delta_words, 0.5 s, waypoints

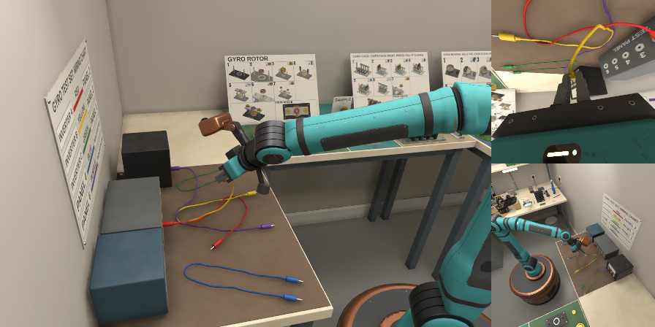R -41 540 827, -53 72 44, -62 2 -79, 12. Base. Camera 663, 2 51 86, 100 -4 0

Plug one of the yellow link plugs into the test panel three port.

R left 58 down 7 near 53 ccw 37 tipleft 5 close 11 B500500500
